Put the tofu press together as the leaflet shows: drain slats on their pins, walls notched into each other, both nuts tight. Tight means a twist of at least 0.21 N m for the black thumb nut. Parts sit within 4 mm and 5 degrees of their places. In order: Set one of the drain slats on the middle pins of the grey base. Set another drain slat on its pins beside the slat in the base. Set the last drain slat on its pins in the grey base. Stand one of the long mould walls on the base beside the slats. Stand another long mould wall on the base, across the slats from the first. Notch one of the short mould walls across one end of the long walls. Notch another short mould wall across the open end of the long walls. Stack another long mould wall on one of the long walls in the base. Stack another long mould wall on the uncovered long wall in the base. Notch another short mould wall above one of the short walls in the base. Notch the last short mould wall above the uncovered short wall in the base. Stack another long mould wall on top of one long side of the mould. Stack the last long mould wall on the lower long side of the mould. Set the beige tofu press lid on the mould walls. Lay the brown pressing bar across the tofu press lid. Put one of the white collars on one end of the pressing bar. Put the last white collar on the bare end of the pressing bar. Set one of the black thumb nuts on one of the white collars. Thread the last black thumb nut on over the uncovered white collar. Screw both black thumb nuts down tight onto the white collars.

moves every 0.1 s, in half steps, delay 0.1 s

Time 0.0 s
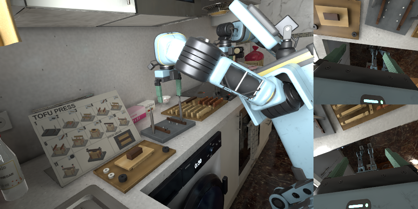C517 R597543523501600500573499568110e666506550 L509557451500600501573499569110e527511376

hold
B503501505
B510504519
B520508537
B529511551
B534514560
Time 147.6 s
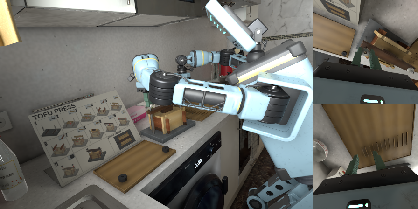C517 R540581577500600500567500426042e617530577 L485571479501600501554499584023e503534405

L500518500
L500522500e498504493
L500522500
L500518500
L500512500
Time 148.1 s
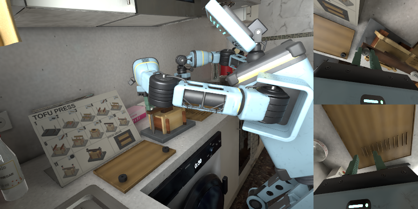C517 R540581577500600500567500426042e617530577 L485576479501600500554499584023e502536404

hold
hold
L500504500500500500510
hold
hold
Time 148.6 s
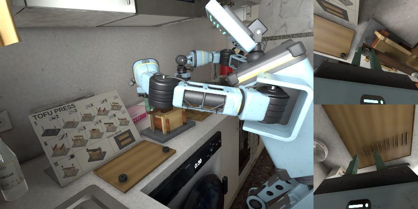C517 R540581577500600500567500426042e617530577 L485577479501600501554499584031e502536404

L499502499
hold
L499492499
L499478499
L501456501
L503446497500498500500
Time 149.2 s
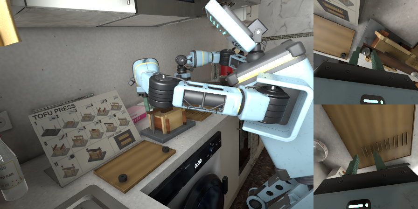C517 R540581577500600500567500426042e617530577 L485574479501600501554499584033e503534405

L510464477500482500500
L516494455500462500504
L518524438499446501500e492504431
L520542432497436500500
L522548434499434499500
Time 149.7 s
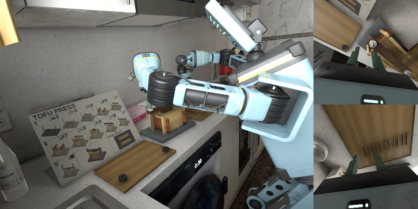C517 R540581577500600500567500426042e617530577 L488570471500600501532499595037e502533396

L522550436500432500500
L522548439500432500500
L520548438500432500500e506516430
L520550438500432500500e510516431
L522550436499432499500e513518431
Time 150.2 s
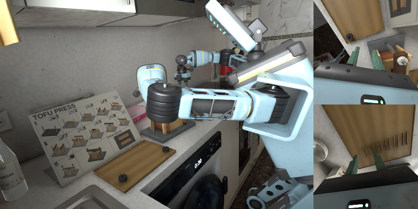C517 R540581577500600500567500426042e617530577 L494583453499600501470499595037e502538376

L520554438500438497500
L519554442500446500500
L513546458500466500500
L507530477500486500500
L504516490
